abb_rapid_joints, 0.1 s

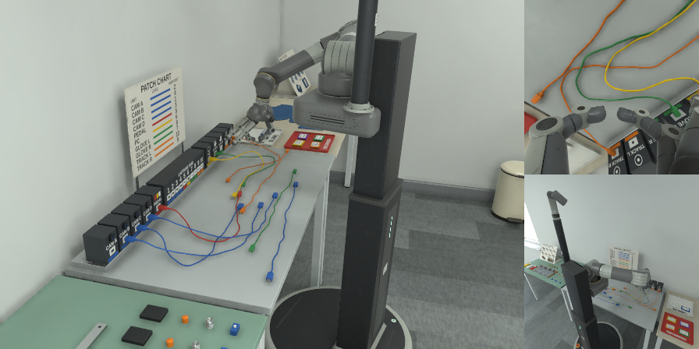R joints 80 83 62 109 -114 63 -45, 524 -250 98, 15 0 -99, 52 85 8, 16, tips 0 -21 158, 30 125 157, 0 18 160, -30 125 157. Torso joints 946. Base. Camera -506 1522 820, 45 -80 -40, -87 -50 1
MoveAbsJ [80.2,82.6,61.9,109.0,-113.6,62.7,-45.0], vmax, fine, tool0;
g_MoveTo 15.8;
Set_thumb [0.0,-20.7,158.1];
Set_index [30.3,124.9,156.5];
Set_middle [0.0,18.4,160.2];
Set_ring [-30.3,124.6,156.6];
Set_torso [946.0];
Set_base [0.0,0.0,0.0];

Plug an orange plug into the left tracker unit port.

MoveAbsJ [84.5,83.0,61.4,107.2,-113.9,63.5,-37.5], vmax, fine, tool0;
g_MoveTo 15.7;
Set_thumb [0.0,-20.5,158.1];
Set_index [30.3,124.8,156.6];
Set_middle [0.0,18.1,160.1];
Set_ring [-30.3,124.8,156.4];
